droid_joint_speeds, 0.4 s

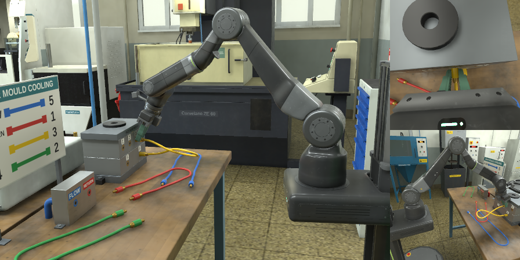R joints 15 50 67 7 35 -13, 719 -229 135, 46 -5 -89, -12 -99 0, 17. Torso joints 519. Base. Camera 278 1255 527, 14 -96 -23, -99 -14 -3

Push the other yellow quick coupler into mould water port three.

[0.00, 0.00, 0.00, 0.00, -0.01, 0.00, 0.72, 0.000, 0.000, 0.000, 0.000]
